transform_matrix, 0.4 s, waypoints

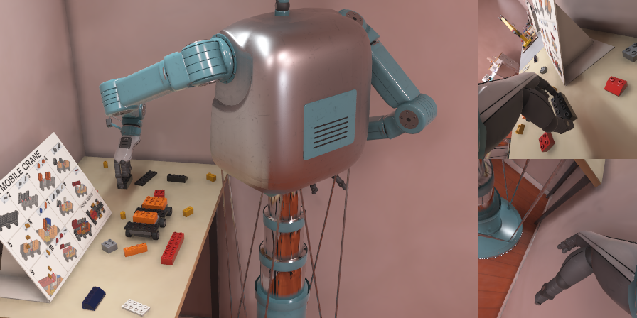R 93 -275 -12, -28 -30 -91, 87 33 -38, 96, tips 15 -12 123, 21 106 124, 4 106 125. L 424 300 71, 1 0 -100, 73 -68 1, 38, tips 15 -10 125, 16 -82 126, 6 -44 63. Base. Camera -1142 999 982, 72 -53 -45, -59 -80 -1
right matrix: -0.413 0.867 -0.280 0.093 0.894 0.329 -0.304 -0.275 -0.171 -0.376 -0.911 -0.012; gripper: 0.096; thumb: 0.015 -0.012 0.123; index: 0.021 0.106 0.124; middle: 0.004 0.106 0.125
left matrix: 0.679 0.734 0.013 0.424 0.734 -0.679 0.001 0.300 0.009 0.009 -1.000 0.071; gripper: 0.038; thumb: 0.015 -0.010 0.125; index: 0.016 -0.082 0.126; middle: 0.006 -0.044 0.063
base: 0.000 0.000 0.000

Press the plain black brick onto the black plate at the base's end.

right matrix: -0.413 0.867 -0.280 0.093 0.894 0.329 -0.304 -0.275 -0.171 -0.376 -0.911 -0.011
left matrix: 0.124 0.992 -0.002 0.329 0.992 -0.124 -0.004 0.299 -0.004 -0.001 -1.000 0.098; gripper: 0.023; thumb: 0.017 -0.038 0.120; index: 0.018 -0.054 0.120; middle: 0.006 -0.045 0.063
